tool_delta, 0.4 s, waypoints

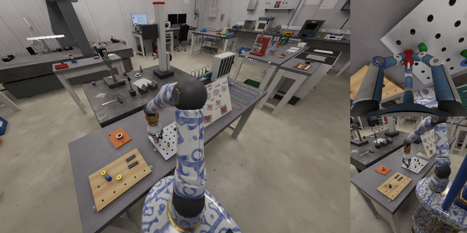R -124 634 467, 0 100 1, 89 0 -45, 16, tips 0 -16 146, 14 8 145, -15 9 145. Base. Camera 685, 0 68 73, 100 0 0

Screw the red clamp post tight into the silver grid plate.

R501502500500500507512t500531479i462482467m537478467 B500500500
